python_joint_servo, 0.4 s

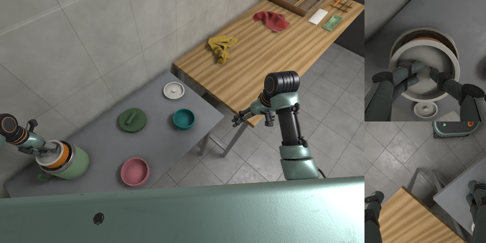R joints 6 16 106 17 -111 -85, 437 -310 1014, 0 0 -100, 0 100 0, 126, tips 0 -75 146, 12 74 147, -12 74 147. L joints -8 51 86 52 -80 87, 378 526 952, 0 0 -100, 0 -100 0, 11, tips 0 15 144, 12 -10 146, -12 -16 146. Torso joints 916. Base. Camera 117 -2 1658, 46 -3 -89, -6 -100 0
right.servo_j([0.100, 0.282, 1.849, 0.302, -1.937, -1.489])
right.gripper.move(0.126)
right.move_thumb(0.000, -0.075, 0.146)
right.move_index(0.012, 0.074, 0.147)
right.move_middle(-0.012, 0.074, 0.147)
left.servo_j([-0.139, 0.891, 1.509, 0.901, -1.395, 1.525])
left.gripper.move(0.011)
left.move_thumb(0.000, 0.015, 0.144)
left.move_index(0.012, -0.010, 0.146)
left.move_middle(-0.012, -0.016, 0.146)
torso.move(0.916)
base.move(0.000, 0.000, 0.000)

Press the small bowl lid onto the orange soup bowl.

left.servo_j([-0.070, 0.737, 1.328, 0.760, -1.318, 1.408])
left.gripper.move(0.000)
left.move_thumb(0.000, -0.015, 0.127)
left.move_index(0.012, 0.012, 0.134)
left.move_middle(-0.012, 0.011, 0.133)
